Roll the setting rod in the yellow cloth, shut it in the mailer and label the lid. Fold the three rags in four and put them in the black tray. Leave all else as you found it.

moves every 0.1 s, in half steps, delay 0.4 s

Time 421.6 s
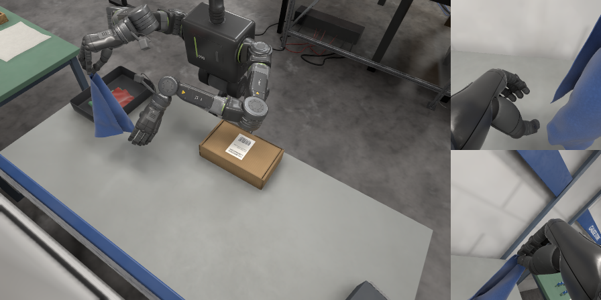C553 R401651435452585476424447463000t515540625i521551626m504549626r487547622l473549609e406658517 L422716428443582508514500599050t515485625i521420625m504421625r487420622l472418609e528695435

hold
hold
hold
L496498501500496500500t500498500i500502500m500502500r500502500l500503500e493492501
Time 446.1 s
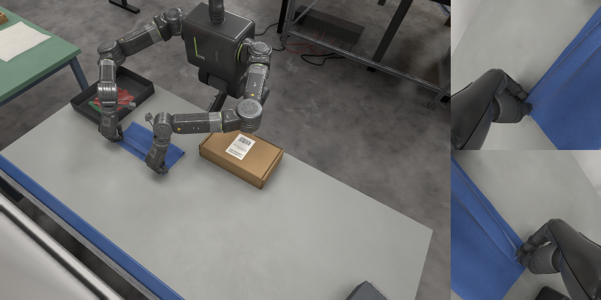C553 R395754452510595529469531410000t515542625i523551626m507551627r487547622l473549609e379711537 L444754417528595515572469562000t515454623i519446626m502453625r487453621l472451609e527699435

R501498502t500489500i499509498m500507499r501505498l501507499 Lt499513500i501492499m501491499r501494499l501493499
Rt500497500i500503499l501505499 Lt500505500i500498500m501495500
Rt500501500 Lt500499500r500496500l501496500
Li500501500
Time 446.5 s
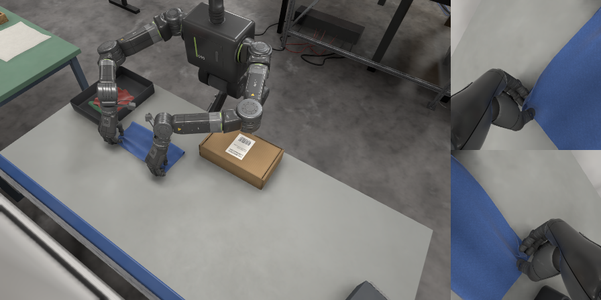C553 R394754452510595529469531410021t515530624i521564626m504566626r487566623l472566610e379711537 L444754417528595515572469562018t515468624i521435626m503437626r487435622l471433610e527699435

hold
R501498502498500501500 L501498502498498501500
R500498500496502501500 L501496502498498504500
R500498500493504504500 L501496502495498507500
R500496500490506503500 L500496500495496509500
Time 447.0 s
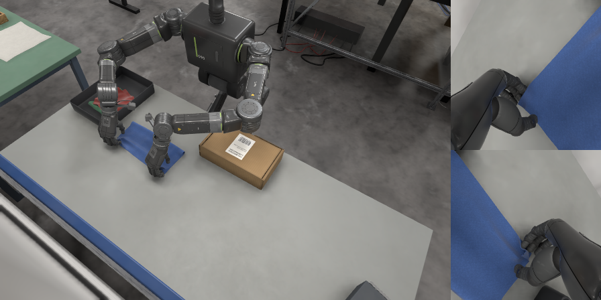C553 R394754452510595529469531410031t515524624i521570625m504570625r488570621l473572609e379711537 L444755417528595515572469562031t515476624i521431626m504430626r488430621l473428609e527699435

R500496500488506505500 L500498497493496511500
R497496500488506505500 L502498496493494511500e516498497
R497498497488506505500 L499498496493494511500
R496498498490508503500 L499496496493494511500
